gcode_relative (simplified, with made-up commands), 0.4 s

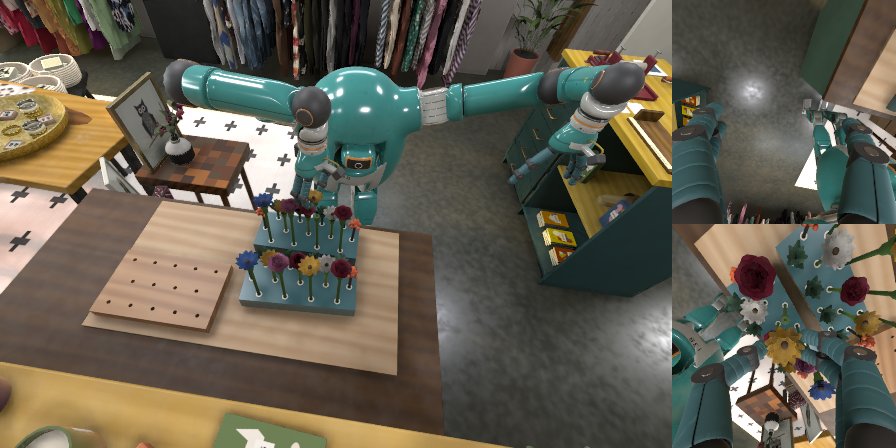R 410 -160 271, 0 1 -100, 76 -65 -1, 32, tips 0 -25 145, 12 25 146, -12 24 146. L 426 395 324, 0 0 -100, 0 -100 0, 126, tips 0 75 145, 12 -74 147, -12 -74 147. Base. Camera 924 -177 823, -61 9 -79, 9 100 5

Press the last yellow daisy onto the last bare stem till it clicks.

T1 G91 G1 X0.2 Y-1.6 Z-3.8 A0.2 B0.0 C0.0 S17.6
